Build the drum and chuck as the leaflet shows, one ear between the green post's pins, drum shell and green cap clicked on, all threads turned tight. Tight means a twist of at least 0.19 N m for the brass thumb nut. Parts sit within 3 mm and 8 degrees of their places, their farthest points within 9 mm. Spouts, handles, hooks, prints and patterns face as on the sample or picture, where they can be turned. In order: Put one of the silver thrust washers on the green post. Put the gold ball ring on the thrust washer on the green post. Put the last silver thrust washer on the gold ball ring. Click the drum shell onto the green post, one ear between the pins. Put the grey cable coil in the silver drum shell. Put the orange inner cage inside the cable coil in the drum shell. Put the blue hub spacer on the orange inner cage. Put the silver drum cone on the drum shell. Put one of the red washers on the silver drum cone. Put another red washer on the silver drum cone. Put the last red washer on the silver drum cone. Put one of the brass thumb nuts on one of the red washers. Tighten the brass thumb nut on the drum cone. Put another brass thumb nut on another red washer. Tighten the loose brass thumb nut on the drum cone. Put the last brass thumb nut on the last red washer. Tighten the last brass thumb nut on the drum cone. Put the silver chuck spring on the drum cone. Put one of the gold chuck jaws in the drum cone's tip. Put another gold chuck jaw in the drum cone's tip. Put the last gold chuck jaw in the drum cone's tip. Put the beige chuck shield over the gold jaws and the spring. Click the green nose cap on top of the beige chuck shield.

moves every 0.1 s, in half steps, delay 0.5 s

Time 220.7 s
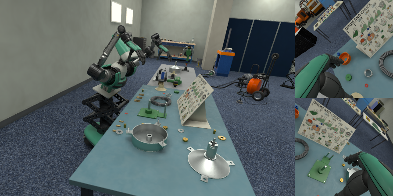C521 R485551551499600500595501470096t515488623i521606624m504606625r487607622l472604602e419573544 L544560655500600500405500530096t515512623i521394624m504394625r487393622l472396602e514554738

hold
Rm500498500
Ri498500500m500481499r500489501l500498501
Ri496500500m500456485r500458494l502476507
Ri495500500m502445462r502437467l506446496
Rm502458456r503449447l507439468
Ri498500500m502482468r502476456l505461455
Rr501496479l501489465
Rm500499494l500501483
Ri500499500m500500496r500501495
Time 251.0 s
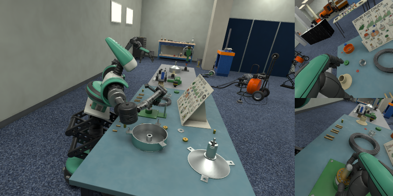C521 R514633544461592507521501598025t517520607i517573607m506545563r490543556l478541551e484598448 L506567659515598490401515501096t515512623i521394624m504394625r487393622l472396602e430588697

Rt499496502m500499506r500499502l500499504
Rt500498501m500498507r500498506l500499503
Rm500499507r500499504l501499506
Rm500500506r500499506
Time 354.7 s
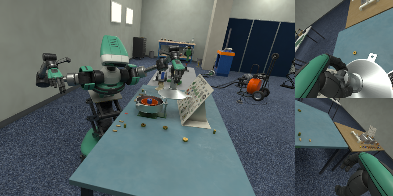C521 R379594499516598493554485417044t515517625i524576625m506577625r490540566l479539560e312603568 L553573530500600500468500595036t516481625i525431625m507430625r490457556l478458551e540566627

L414510531
L407512534t502466489e504498529
L407514534e501494527
L413516533
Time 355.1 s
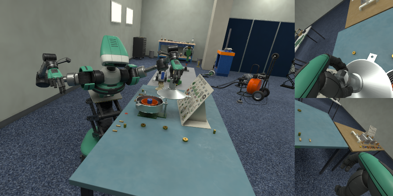C521 R379594499516598493554485417044t515517625i524576625m506577625r490540566l479539560e312603568 L550573531500600500468500595036t516481625i525431625m507430625r490457556l478458551e540567629

L426518528
L445518521
L469520510
L488516504
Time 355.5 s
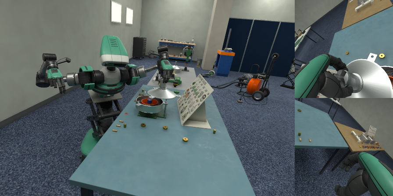C521 R379594499516598493554485417044t515517625i524576625m506577625r490540566l479539560e312603569 L535576536500600499468501595036t516481625i525431625m507430625r490457556l478458551e542568635

L497508501
hold
hold
hold
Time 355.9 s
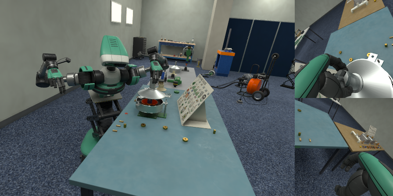C521 R379595499516598493554485417044t515517625i524576625m506577625r490540566l479539560e312603568 L517581543500600499468501595036t516481624i525430625m507430625r490457556l478458551e542567638

L499506502500504500500
L498516499501506498500
L500518500
L500514500
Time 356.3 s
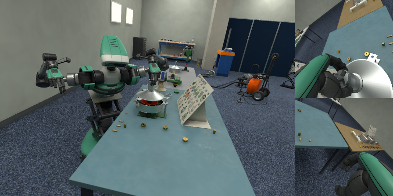C521 R379594499516598493554485417044t515517625i524576625m506577625r490540566l479539560e312603568 L515584543500600500468500595036t516481624i525430625m507430625r490457556l478458551e543568638

L499508502
hold
hold
hold
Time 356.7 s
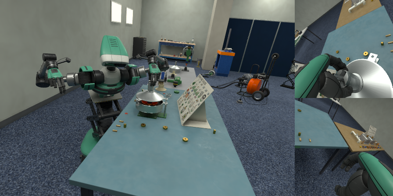C521 R379594499516598493554485417044t515517625i524576625m506577625r490540566l479539560e312603568 L515586543500600500470500595036t516481624i525430625m507430625r490457556l478458551e543569639

L499506502
L499518502t502474494i498513497m499513496
L500520500t500491499i499504499m500504499e501502506
L500514500498500499500t500501500i500499500m500499500
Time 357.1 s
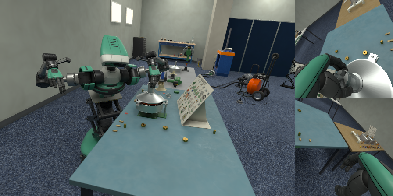C521 R379594499516598493554485417044t515517625i524576625m506577625r490540566l479539560e312603568 L515588543501600500471500596036t516481624i525430625m507430625r490457556l478458551e544570639

L499504502t500501500i500499500
Lt500501500i500498500m500498500
Lt500502500i500498500m500498500
Lt500504500i500495500m500495500r500501501l500501501
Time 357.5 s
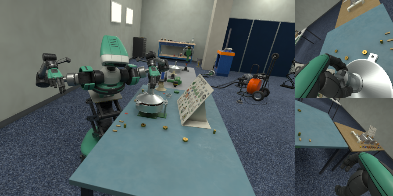C521 R379594499516598493554485417044t515517625i524576625m506577625r490540566l479539560e312603568 L515591543501600500471500596036t516481625i525430625m506430625r490457556l478458551e544571639

Lt500508499i499490500m500490499r500500503
Lt500506500i499490500r500501504l501502505
Lr500501503l501501503
Lm500498500r500503504l501501506
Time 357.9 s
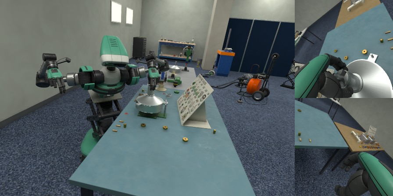C521 R379594499516598493554485417044t515517625i524576625m506577625r490540566l479539560e312603568 L515593543501600500471501596041t516483625i525428625m506427626r490457556l478458551e544571640

Lt500499500r500502504
Ll500501504
Lr500500502l500500502
Lr500500502
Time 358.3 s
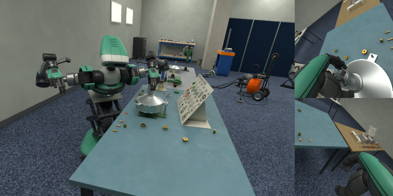C521 R379594499516598493554485417044t515517625i524576625m506577625r490540566l479539560e312603568 L515593543501600500471501596058t515491624i524418625m506417625r490458559l478460554e544571640

Lr500500502
hold
hold
Rt500497500i499505501m500496498
Rt500488501i497514502m499480487
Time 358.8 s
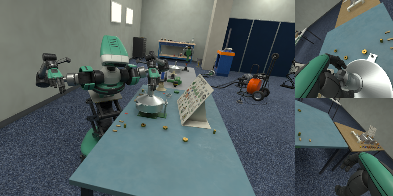C521 R379594499516598493554485417044t515517625i524576625m506577625r490540566l479539560e312603568 L515593543501600500471501596059t515490625i524416625m507416625r490460565l478461559e544571640

Rt500478500i495521500m499472471
Rt500475499i494522498m500473458
Rt500482498i494516497m501487464
Rt500490498m501495482
Rm501499493
Rm500500497
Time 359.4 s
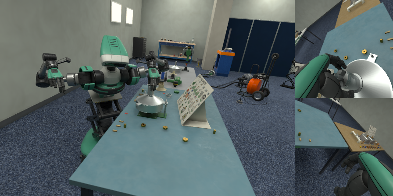C521 R379594499516598493554485417050t515510625i522586627m505563617r490540566l479539560e312603568 L515593543501600500471501596059t515490625i524416625m507416625r490460566l478461560e544571640

hold
R505500503t500505502i500489502 L500492500
R520504509t500511502i500484501 L500476500
R541510518500496500500t500512501i500484496 L500460500
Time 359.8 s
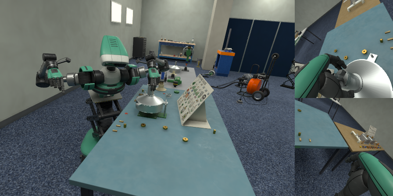C521 R379594499516598493554485417072t515488623i515605624m506543577r490540566l479539560e312603568 L515593543501600500471501596059t515490625i524416625m507416625r490460566l478461560e544571640

R564516526502490501500t500512500i500488490 L500446500
R583520534506484502500i501488483 L500436500
R594522536508480503500i501489487 L500430500e485470487
R597522539509476501500t500500497i501490493 L501436503e484470492
R599524540507474500500t500504493i501491498 L501452506
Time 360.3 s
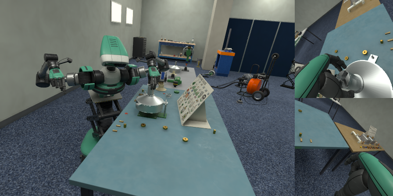C521 R381595499516598493554485417063t515492624i515595625m506544575r490540566l479539560e312603568 L515591543501600500471501596059t515490625i524416625m507416625r490460566l478461560e544571640

R599524540507474500500t501511486i501495500 L507468522497500501500
R601524539509476501500t500511484i500497500 L520476549494498501500
R600522541510476499500t500510488i500499500 L528482577492496502500e520534559
R600522541508474498500t501509494 L532486592489496502500
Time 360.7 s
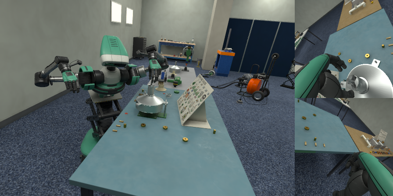C521 R400600507515599499564490424041t515504624i516576608m506544575r490540566l479539560e314600562 L515576543501600500471501596059t515490625i524416625m507416625r490460566l478461560e541566637

R599524540508474498500t501507499 L536492597489496505500
R599522540508476498500t500502499i501494498m500500499r500500499l500500499e567484429 L535494598489496505500
R599524540508476498500t499497500i500499500r500500501l500499500e571484437 L535498598491496503500
R597526539508476498500t501502500 L535498596491496503500
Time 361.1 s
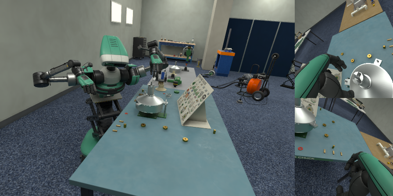C521 R421605516513599508577495437026t516516610i517570608m506544575r490540566l479539560e320596548 L518569550501600497470503595059t515490625i524416625m507416625r490460566l478461560e541565641

R595532537509476497500t501506499i501496499m500500499r500500499l500500499 L531498586491498503500
R592542535509476497500t501501500i500501500m500500501r499500500l500501500 L527498571
R583556531509478497500t500501500r499500500 L519498554499498502500
R567574526509480497500r500500501l500500501e556522475 L513498535
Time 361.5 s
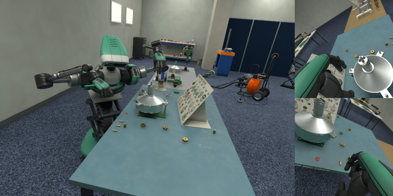C521 R442610525511598516588498452018t516522606i517567607m506544574r490540565l479539559e334593532 L525567571498599488467511594059t515490625i524416625m507416625r490460566l478461560e545575658

R545580518507482497500t500501500 L505498521
R522578507504490498500
R504564501501496498500
R498546499
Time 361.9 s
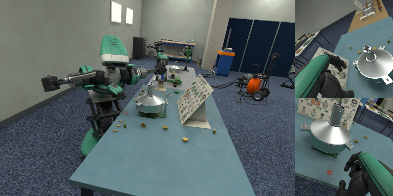C521 R462618533507597525595501469016t517524606i518566607m506543574r490540566l479539559e351592520 L532567588497598482465516592059t515490625i524416625m507416625r490460566l478461560e543585674

R497526501
R499510502
R500502500
hold
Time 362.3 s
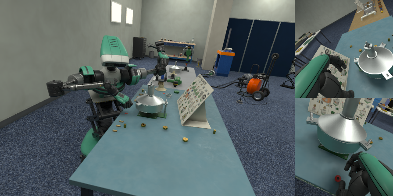C521 R470635537505595530598501480016t517525606i517568607m506543575r490540566l478539560e361598516 L533567592496598482464515592059t515490625i524416625m507416625r490460566l478461560e542588676

hold
hold
hold
R499500497
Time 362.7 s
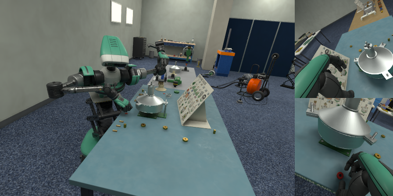C521 R470639537506595530598500480016t517525606i517568607m506543575r490540566l478539560e360601516 L533567592496598482464515592059t515490625i524416625m507416625r490460566l478461560e542588676

hold
R500500500
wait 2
R507506504501500498500
R514514507
R516526508
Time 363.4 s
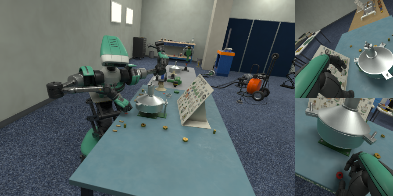C521 R470640536506595530598500480016t517525606i517568607m506543575r490540566l478539560e360601516 L533567592496598482464515592059t515490625i524416625m507416625r490460566l478461560e542588676

R514534507
R508532503
R502522501e500502500
R500510500
R499506502
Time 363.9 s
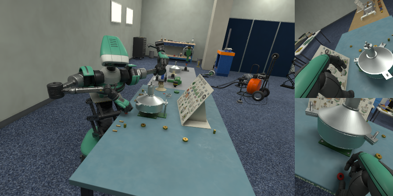C521 R472641537506595531598500480016t517525606i517568607m506543575r490540566l478539560e361602516 L533567592496598482464515592059t515490625i524416625m507416625r490460566l478461560e542588676

hold
hold
R500504500t500499502
R500502500t500502502i500498501
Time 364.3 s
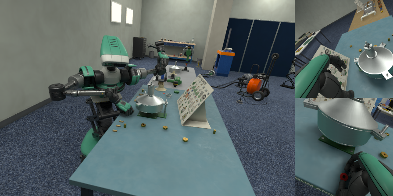C521 R474647538507595531598500480016t517525606i517568607m506543575r490540566l478539560e363604515 L533567591496598482464515592059t515490625i524416625m507416625r490460566l478461560e542588676

R500500500t500504501i500495500
hold
Rt500504500i501495500
Ri501495500
Ri501495500
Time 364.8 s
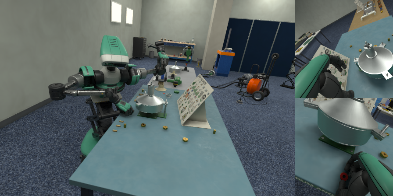C521 R474647538506595531598500480016t517525606i517568607m506543575r490540566l478539560e363603515 L533567592496598482464515592059t515490625i524416625m507416625r490460566l478461560e542588676

Rt499502500i500495500
Rt500500499i500498499m500500499r500500499
Rt500502498i500497497m500500497r500500497l501500497
hold
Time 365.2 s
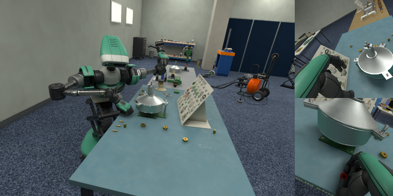C521 R474647538506595531598500480009t518529606i518563608m506543574r490540566l478539560e363603515 L533567592496598482464515592059t515490625i524416625m507416625r490460566l478461560e542588676

Rt500504499i501495498m500500497r500500497
Rm500500497r500500497l501500497
Rm500500497
Ri501494498m500500497r500500497
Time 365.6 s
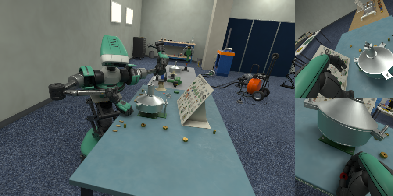C521 R474647538506595531598500480008t518530606i518561608m506543574r490540566l478539560e363603515 L533567592496598482464515592059t515490625i524416625m507416625r490460566l478461560e542588676

Rm500500497r500501497l500501498
Rm500500497
R500498500
R499492502m500501498r500501499l500501499
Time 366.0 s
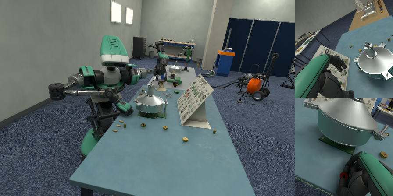C521 R474647538506595531598500480007t518530606i518562608m506544570r490540562l479539556e363603515 L533567592496598482464515592059t515490625i524416625m507416625r490460566l478461560e542588676

R499486502
R499478502t499502499i500496498m500501500
R499456502500504500500m500500502r500500501l500500501
R499432502500510500500
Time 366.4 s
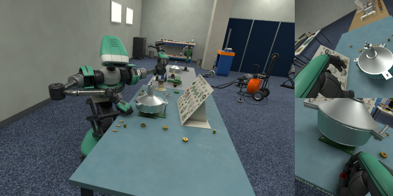C521 R474647538506595531598500480007t518531607i518562609m506544566r490541559l479540553e363603515 L533567592496598482464515592059t515490625i524416625m507416625r490460566l478461560e542588676

R500412500500520500500t500502498i501496498m500499502l500499502
R500404500500526500500e500454500
R506404494500530500500
R515406488500530500500
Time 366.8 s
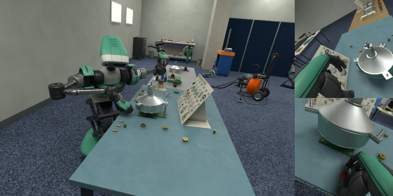C521 R474644538507595530598500480008t518530607i518561609m506545565r490541558l479541553e363602515 L533567592496598482464515592059t515490625i524416625m507416625r490460566l478461560e542588676

R527414477500530500500r500500501
R539426466500530500500
R553448456500530500500e555466496
R558468452500528500500e554472498
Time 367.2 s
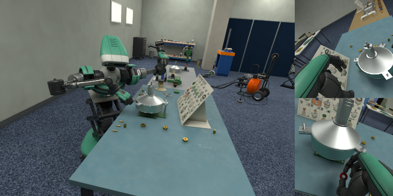C521 R474625538512595529593499464007t518530607i518561609m506544567r490541559l478540554e363595515 L533567591496598482464515592059t515490625i524416625m507416625r490460566l478461560e542588676

R552488455500520500500e546482500
R541504465500510500500
R523514480i501495498r499500499l500500499
R509520494m500501499
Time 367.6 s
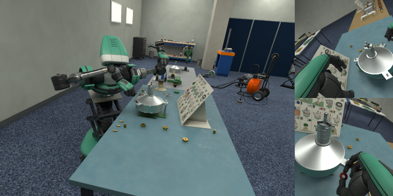C521 R479609533517595526584500446007t518530607i518561609m506544567r490541560l478540555e370587515 L533567592496598482464515592059t515490625i524416625m507416625r490460566l478461560e542588676

R500512500i500496498
R497504501499502497500m500500501l501500500
Rr500500501
R500500500500500500500l501500501
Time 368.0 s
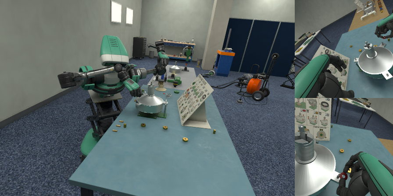C521 R491606523520595523575500434007t518530607i518561609m506544567r490541560l478540555e381582514 L533567592496598482464515592059t515490625i524416625m507416625r490460566l478461560e542587676

hold
hold
R506502502501500498500
R511504502505500496500
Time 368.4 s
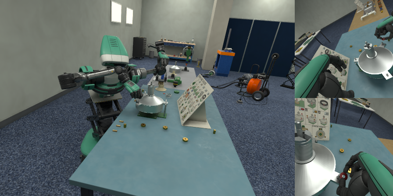C521 R492608522521595523575500434008t518530607i518562609m506544567r490541559l478540554e381584514 L533567592496598482464515592059t515490625i524416625m507416625r490460566l478461560e542588676

R512514503
R511520502503500499500
R508518503
R503512502
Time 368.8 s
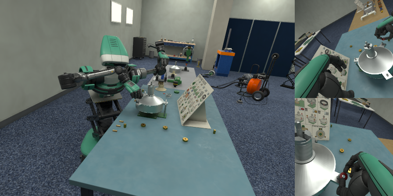C521 R492608522521595523575500434007t518531607i518562609m506544568r490541560l479540555e381584514 L533567592496598482464515592059t515490625i524416625m507416625r490460566l478461560e542588676

R499506502
hold
hold
hold
